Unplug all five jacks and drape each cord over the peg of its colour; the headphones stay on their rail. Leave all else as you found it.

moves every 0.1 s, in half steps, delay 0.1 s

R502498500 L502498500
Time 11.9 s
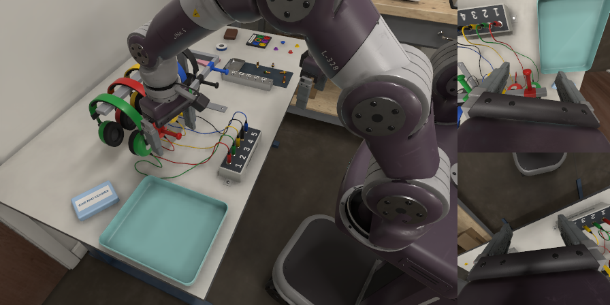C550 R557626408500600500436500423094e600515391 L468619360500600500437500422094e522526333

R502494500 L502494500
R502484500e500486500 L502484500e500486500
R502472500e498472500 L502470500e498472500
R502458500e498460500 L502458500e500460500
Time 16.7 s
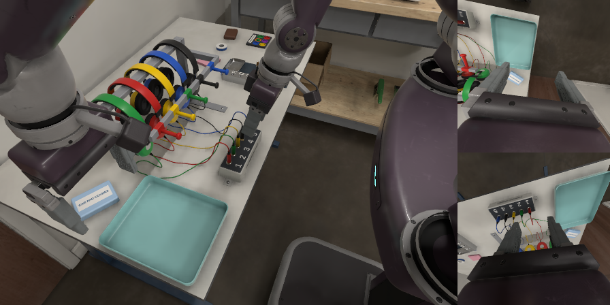C550 R513612366475597501458490410055e558493364 L458583300501600500460500408094e516491287

R464574485499504536500
R472572495505504536490
R486566514513504534500
R497556532521506533490
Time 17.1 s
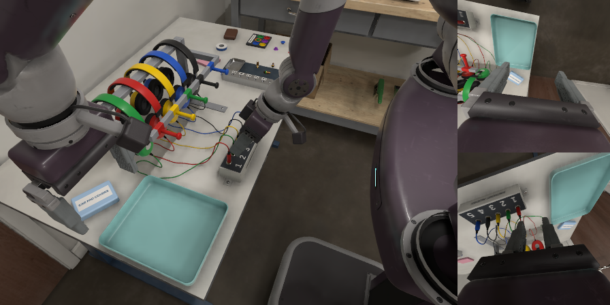C550 R504631364451587504459481411035e549510362 L458583300501600500460500408094e516491287

R509542544529506527500
R518532551533506523500
R525524547533504521500
R525518539529502519500
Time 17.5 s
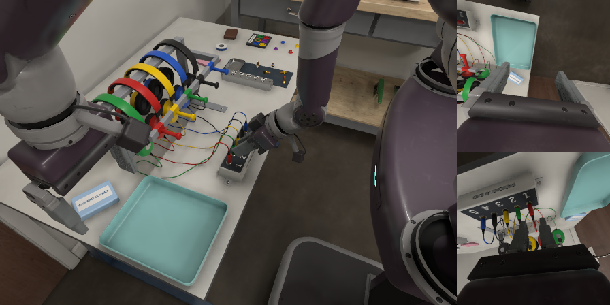C550 R506640373437574522459491409025e544525360 L458583300501600500460500408094e516491287

R521512525522500515500
R516506514512500510500
R512502506506500506500
R506500502
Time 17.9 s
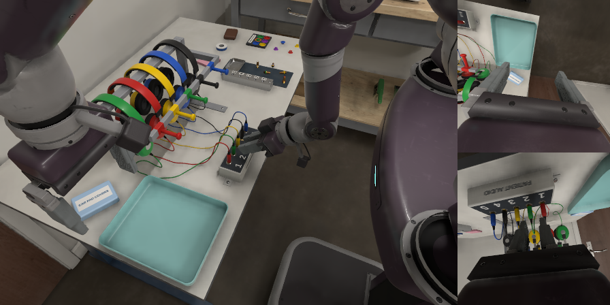C550 R510642377431565531459499409025e543535358 L458583300501600500460500408094e516491287

hold
hold
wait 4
R494508506500498502500
R484520511502496502500
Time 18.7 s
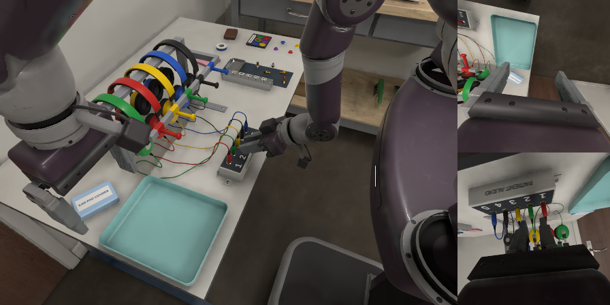C550 R510642377430565531459500409025e543536358 L458583300501600500460500408094e516491287

R475534519502496500500
R469538521
R471534519
R476526513
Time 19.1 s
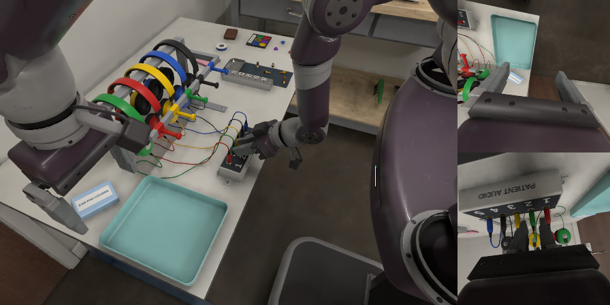C550 R505649381429564530461501408025e541543362 L458583300501600500460500408094e516491287

R480520509
R484516507
R492510506
hold
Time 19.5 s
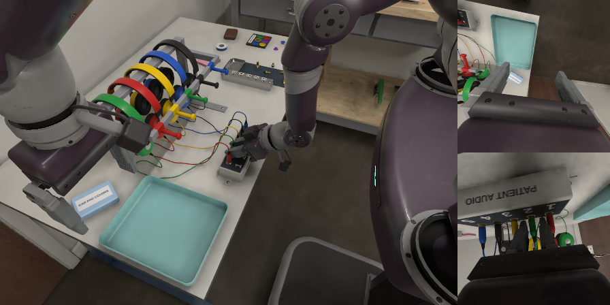C550 R500654383429564530461501408025e539548365 L458583300501600500460500408094e516491287

hold
R502498500498500500475
hold
hold
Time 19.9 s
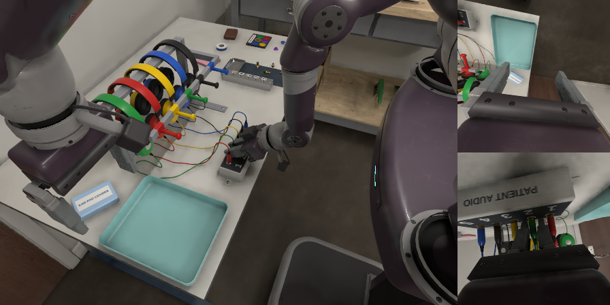C550 R500654384429564530461500408012e539548365 L458583300501600500460500408094e516491287

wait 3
R502496500
R502494500
R502488500
R502482500
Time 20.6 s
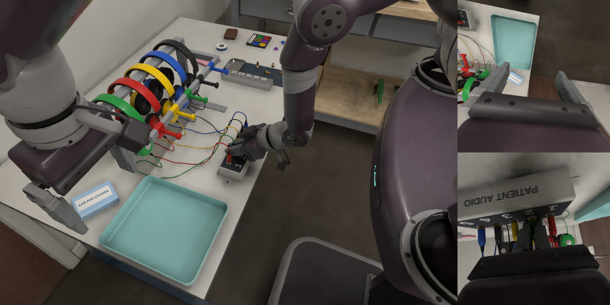C550 R500654384429564530461500408012e539548366 L457584300501600500460500408094e516491287

R502466500
R502450500
R502430500
R504418500
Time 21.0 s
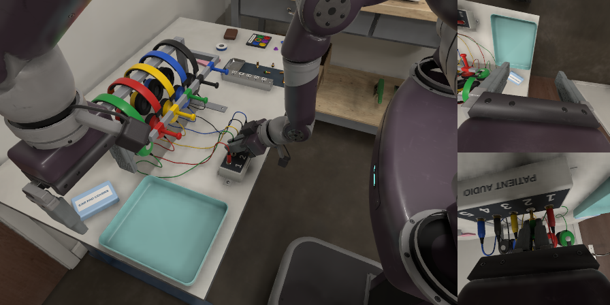C550 R499649384430565529461500408012e540542366 L458583300501600500460500408094e516491287

R504408500
R504404500
R504428500
R504456502
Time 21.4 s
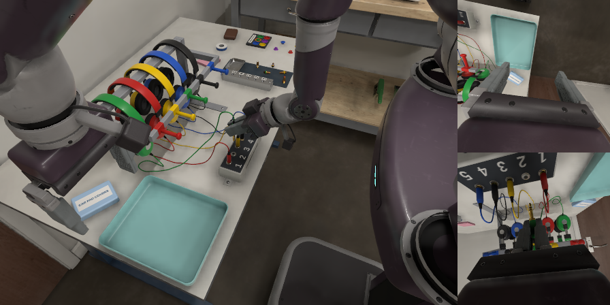C550 R500630383429564529461500408012e545524365 L458583300501600500460500408094e516491287

R502480502
hold
hold
hold
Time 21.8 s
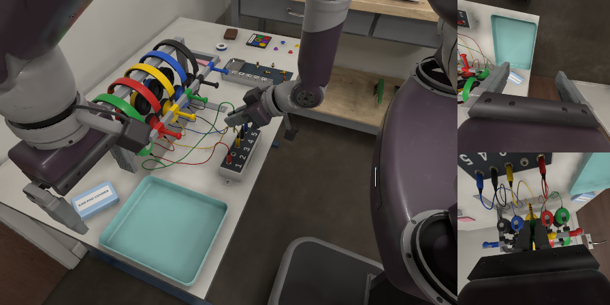C550 R500624384429564530461500408012e548518365 L458583300501600500460500408094e516491287

R502480508
R497458518
R483436527
R467428535
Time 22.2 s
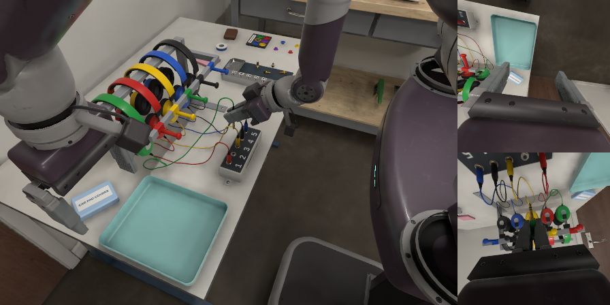C550 R499620385429564530461500408012e550514367 L458583300501600500460500408094e516491287

R445430538500500500500
R431442540
R432458552
R446476564
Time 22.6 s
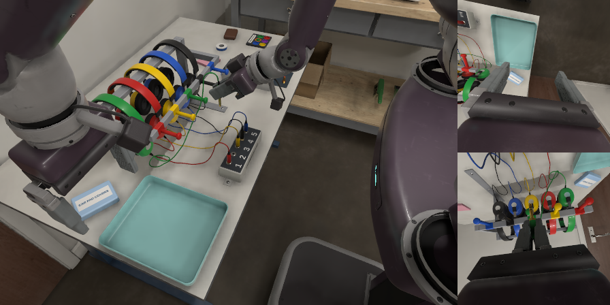C550 R488607393429564529462500408012e554505371 L458583300501600500460500408094e516491287

R482516563
R514554552
R525582527
R520598507
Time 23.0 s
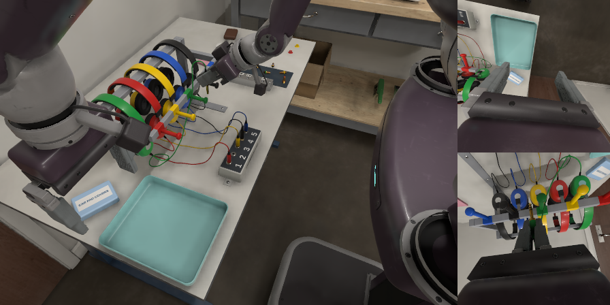C550 R483610406429564529462500408012e552509379 L458583300501600500460500408094e516491287

R510604494
R502602490
R498588490
R496570492
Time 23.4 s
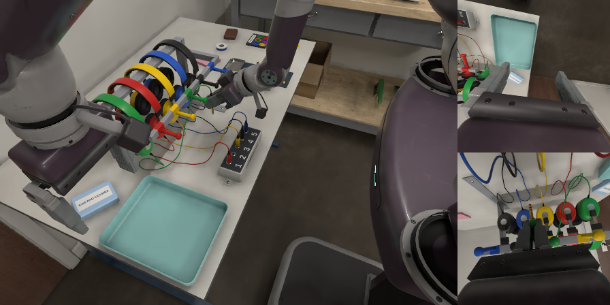C550 R484630406429564530461500408012e544526382 L458583300501600500460500408094e516491287

R496554492
R496542492
R498524494
hold
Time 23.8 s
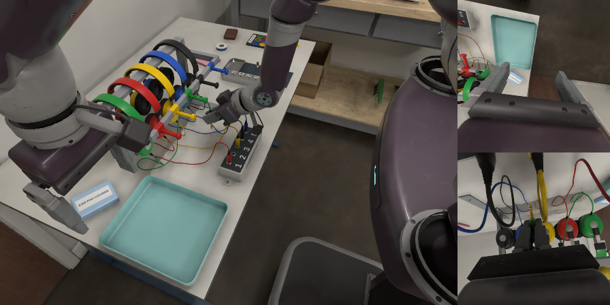C550 R483643405429564530461500408012e540538382 L458583300501600500460500408094e516491287

hold
hold
R502498500500500500514
hold
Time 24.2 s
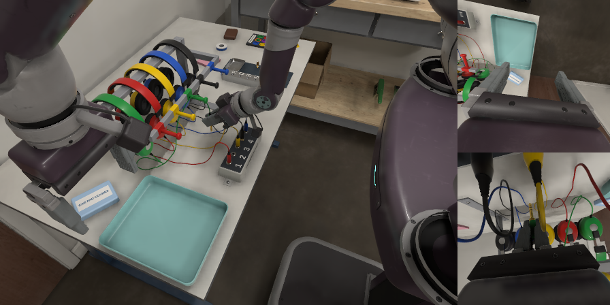C550 R483644404429564530461500408014e540539382 L458583300501600500460500408094e516491287

hold
hold
R506498498
R518490495
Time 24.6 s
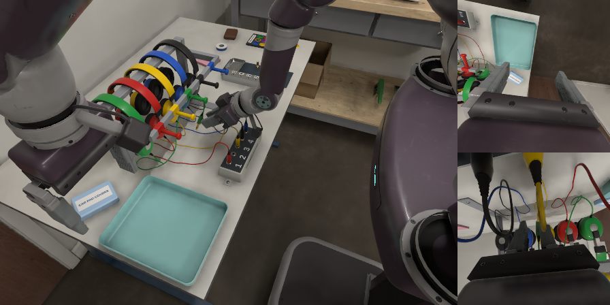C550 R483644404429564530461500408026e540539382 L458583300501600500460500408094e516491287

R536478491
R556464490
R574456492
R586458501
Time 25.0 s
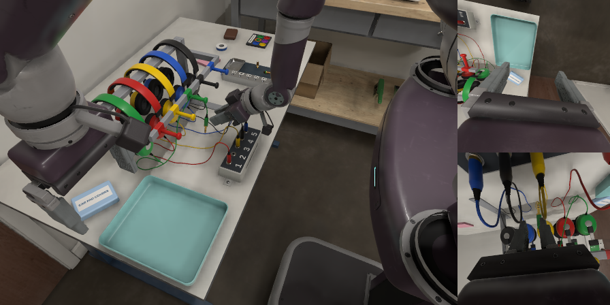C550 R491639402429564529462500408026e542534381 L458583300501600500460500408094e516491287

R592470509
R592502511502500500500
R584536511
R556564510
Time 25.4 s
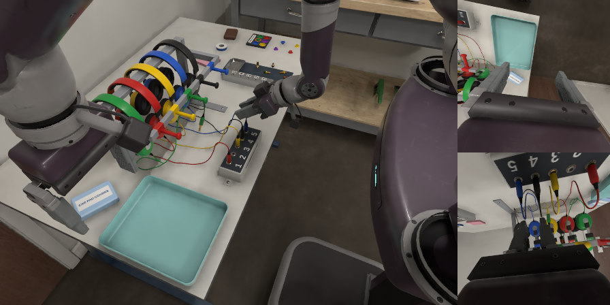C550 R510636403429564530462500408026e549528386 L458583300501600500460500408094e516491287

R524576509500500500500
R498566510
R482548511
R478532509
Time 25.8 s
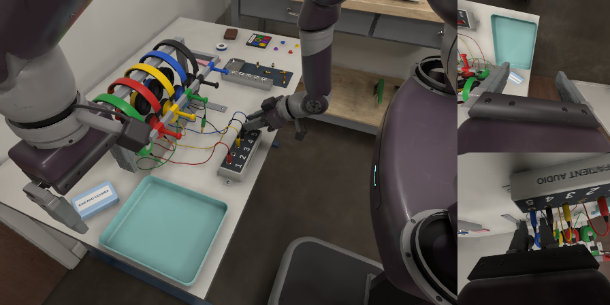C550 R513650406429564529462500408026e549542391 L458583300501600500460500408094e516491287

R480524507
R488512506
hold
hold
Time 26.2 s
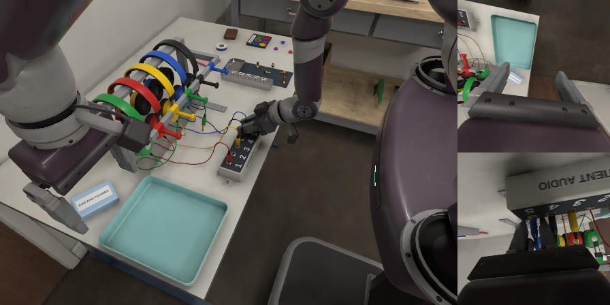C550 R509654407429564530462500408026e547548391 L458583300501600500460500409094e516491287

R502498498500500500474
hold
hold
hold
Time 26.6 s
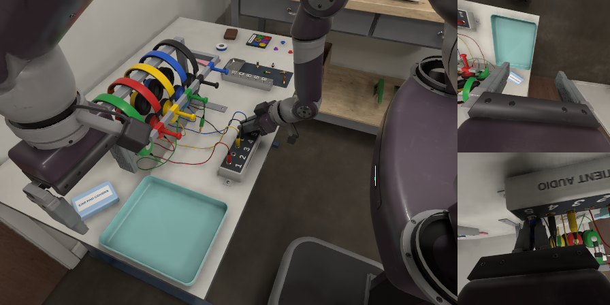C550 R509654407429564529462500408012e547548391 L458583300501600500460500408094e516491287

hold
hold
R502490502
R502482502
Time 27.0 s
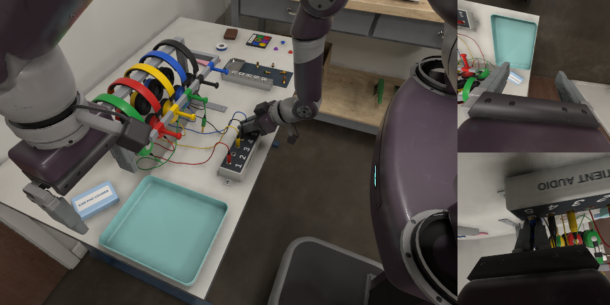C550 R509654407429564529462500408011e547548391 L458583300501600500460500408094e516491287

R502466502
R502448500
R502426500
R504412500
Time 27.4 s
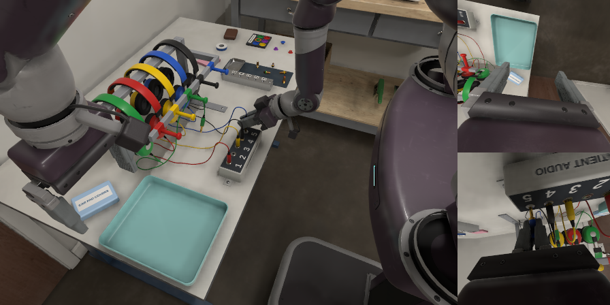C550 R509647407429565529462500408011e548542391 L458583300501600500460500408094e516491287

R500404500
R498404502
R500426500
R500452500
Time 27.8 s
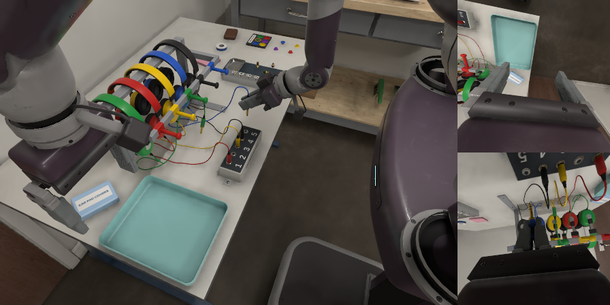C550 R509628407429564530462501408011e552524389 L458583300501600500460500408094e516491287

R500476500
hold
hold
hold
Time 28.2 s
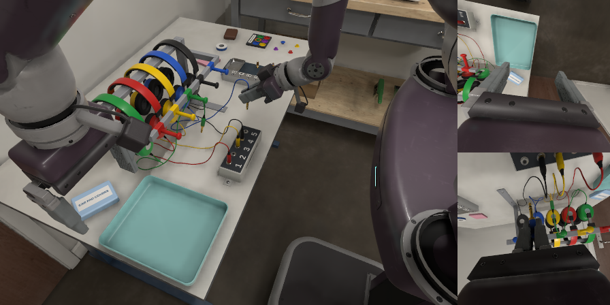C550 R509624407429564530462500408011e555518387 L458583300501600500460500408094e516491287

hold
R506480514
R505460530498502500500
R495438546
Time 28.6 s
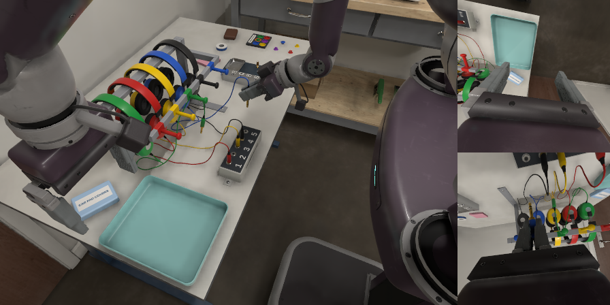C550 R510622409429564530462500408011e556517388 L458583300501600500460500409094e516491287

R480426555
R454426555
R434436552
R432454562
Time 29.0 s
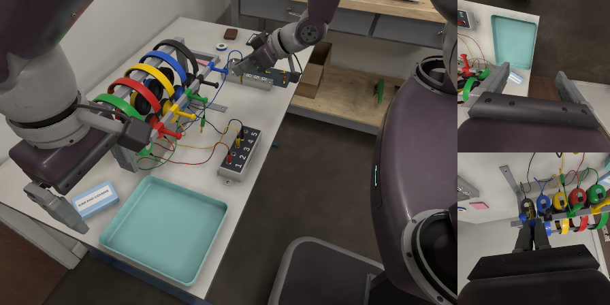C550 R503608420430565529461500408011e562505390 L458583300501600500460500408094e516491287

R450474574
R489506582
R522538575
R531574547
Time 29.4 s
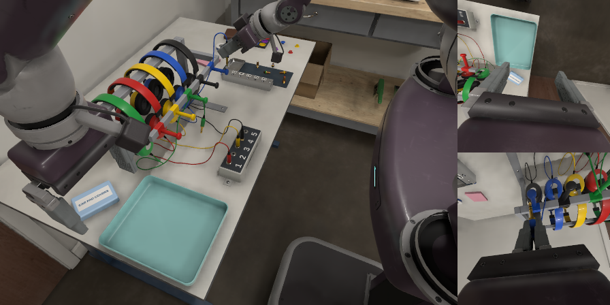C550 R496606436430565529461500408011e562505396 L457584300501600500460500409094e516491287

R523600517
R512610496
R506610490
R498596488
